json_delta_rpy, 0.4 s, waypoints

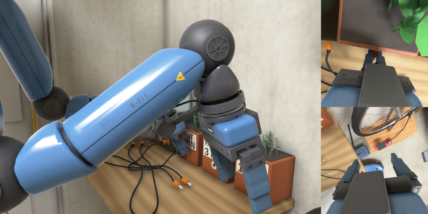R 532 -222 184, 30 0 -95, 0 -100 0, 94. L 610 302 48, 41 12 -90, 28 -96 0, 14. Base. Camera 308 -591 396, 24 95 -20, 97 -24 0

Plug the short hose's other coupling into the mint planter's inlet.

{"right": {"position": {"x": 2.2, "y": 0.7, "z": -1.0}, "rotation": {"roll": 0.0, "pitch": 0.1, "yaw": 0.0}}, "left": {"position": {"x": -0.4, "y": -0.1, "z": 0.5}, "rotation": {"roll": 0.4, "pitch": -1.5, "yaw": 0.0}, "grip": 0.28}, "base": {"forward": 0.7, "left": 0.2, "turn_left": 0.0}}
